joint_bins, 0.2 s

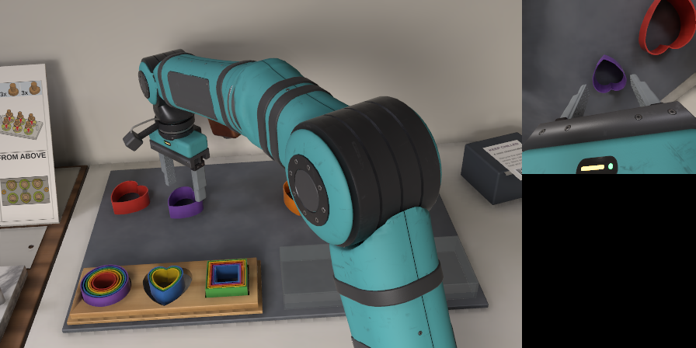R joints -19 20 87 0 73 71, 802 262 58, 0 0 -100, 78 63 0, 73. Camera -168 233 734, 82 -10 -57, -16 -99 -6

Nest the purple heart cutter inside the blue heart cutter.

128 129 131 128 124 128 170
